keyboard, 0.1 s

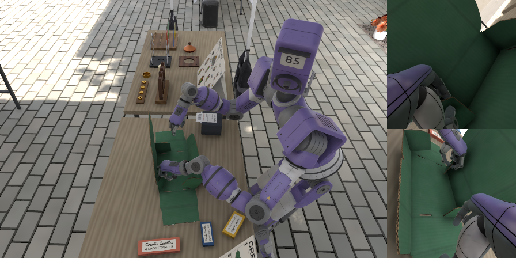R -67 1026 1121, -9 99 10, -50 4 -87, 36, tips 16 11 115, 15 81 116, 6 44 74, -10 40 66. L -126 1064 844, -41 91 -4, 85 36 -38, 0, tips 16 -38 106, 19 -53 108, 7 -46 61, -10 -43 56. Base. Camera 1108, 1 67 74, 100 -1 0

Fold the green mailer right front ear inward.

R> d13 f2 s5 k2 e3 j1 x6 index -1 2 1
